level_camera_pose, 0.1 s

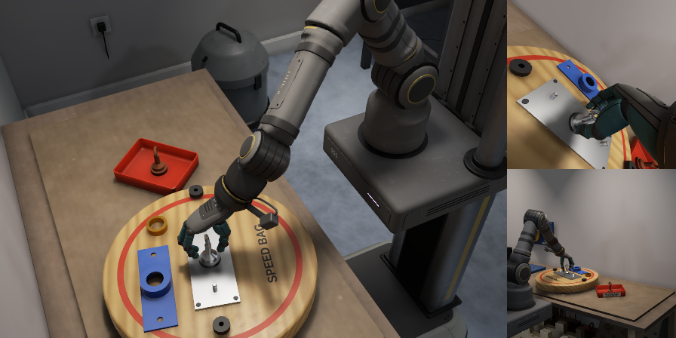R -98 786 599, 0 100 0, -98 0 -19, 31, tips 12 18 105, 17 62 105, 4 60 105. Base. Camera 1752, -2 70 71, 100 2 0
R476696400500600500402500481031t500500500i500500500m500500500 B500500500

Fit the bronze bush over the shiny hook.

R476694400500600500402500481030i500499500
